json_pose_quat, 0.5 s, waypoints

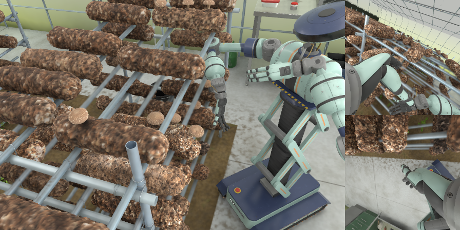R 426 -55 993, -9 97 -23, 32 -19 -93, 0, tips 56 103 75, 21 104 125, 4 100 125, -13 94 121. L 369 40 1351, 10 -85 -51, -99 -6 -10, 96, tips 15 12 123, 21 -106 124, 4 -106 125, -13 -107 122. Camera 1103 816 2036, -28 -69 -67, -90 43 -6
{"right": {"position": [0.426, -0.055, 0.993], "rotation": [0.615, -0.770, -0.155, -0.067], "gripper": 0.000, "thumb": [0.056, 0.103, 0.075], "index": [0.021, 0.104, 0.125], "middle": [0.004, 0.100, 0.125], "ring": [-0.013, 0.094, 0.121]}, "left": {"position": [0.369, 0.040, 1.351], "rotation": [0.305, 0.616, -0.614, 0.388], "gripper": 0.096, "thumb": [0.015, 0.012, 0.123], "index": [0.021, -0.106, 0.124], "middle": [0.004, -0.106, 0.125], "ring": [-0.013, -0.107, 0.122]}}

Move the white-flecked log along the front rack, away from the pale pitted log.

{"right": {"position": [0.474, 0.007, 1.033], "rotation": [0.657, -0.693, -0.238, -0.179], "index": [0.022, 0.108, 0.123], "middle": [0.004, 0.101, 0.126]}, "left": {"position": [0.369, 0.040, 1.356], "rotation": [0.305, 0.615, -0.614, 0.389]}}
